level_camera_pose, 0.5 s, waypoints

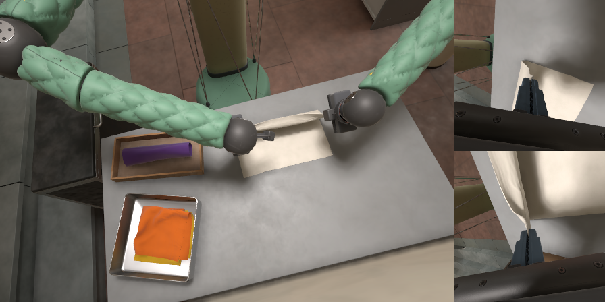R -43 724 327, -8 90 43, 17 44 -88, 2. L 249 724 384, -8 90 43, 17 43 -88, 2. Base. Camera 830, -9 93 35, 99 10 0
R489681332492590543517544412002 L562681346492590543517543412002 B500500500

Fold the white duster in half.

R491692322489583554516555418000 L564691336490584554516555418000
